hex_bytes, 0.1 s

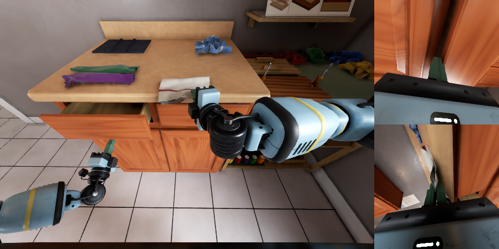R 24 245 348, -27 18 95, 0 98 -18, 4. L -334 467 312, 1 -14 99, -1 -99 -14, 0. Base. Head 0 49. Camera 1156, 0 75 66, 100 0 0

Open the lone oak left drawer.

800800800800800800F1B80080C7A080480C7F6FFF800800800800800
